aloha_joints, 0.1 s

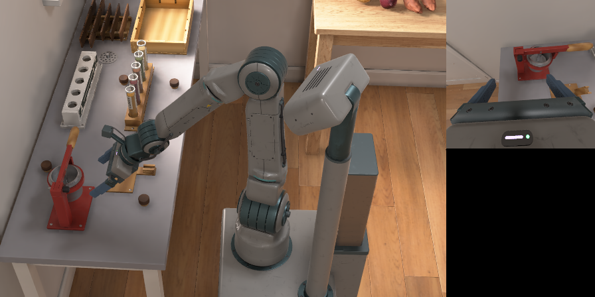R joints 108 11 93 139 137 2 26, 497 -106 219, 71 -2 -71, -2 -100 0, 110. Torso joints 484. Base. Camera 109 1110 1598, 3 -69 -72, -100 -4 -1
[1.885, 0.193, 1.628, 2.420, 2.393, 0.037, 0.447, 1.00, 0.484, 0.000, 0.000, 0.000]

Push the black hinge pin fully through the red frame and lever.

done
